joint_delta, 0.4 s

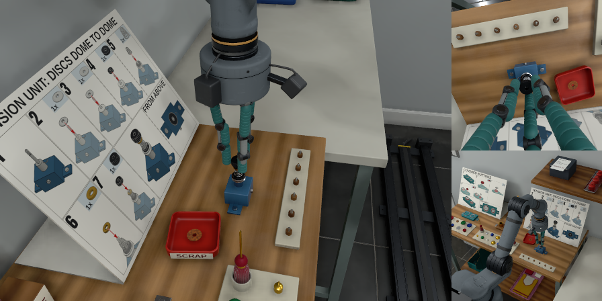R joints 15 -14 39 96 -14 53 -48, 610 -48 93, 0 0 -100, -55 84 0, 23. Torso joints 796. Camera 494 448 529, 21 -74 -63, -97 -23 -4

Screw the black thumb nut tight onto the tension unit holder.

R437587493515503488997491
